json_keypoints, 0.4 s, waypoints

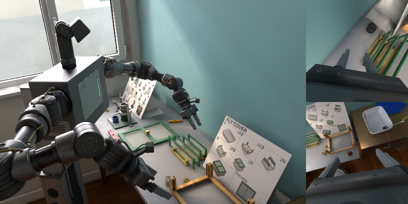R 524 -413 384, 55 38 -74, 57 -82 0, 110. L 553 443 116, 49 -24 -84, -43 -90 0, 44. Base. Camera 720 -1142 1002, -24 88 -41, 97 23 -7
{"right": {"points": [458.2, -459.0, 472.9, 486.8, -359.7, 383.7, 560.8, -466.6, 383.3]}, "left": {"points": [493.3, 471.0, 216.4, 538.7, 413.8, 116.0, 566.4, 471.5, 116.0]}, "base": [0.0, 0.0, 0.000]}

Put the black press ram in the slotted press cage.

{"right": {"points": [458.4, -459.3, 472.6, 487.0, -359.9, 383.6, 561.1, -466.8, 383.0]}, "left": {"points": [623.1, 354.5, 187.7, 644.0, 299.6, 78.3, 681.9, 351.2, 78.4]}}
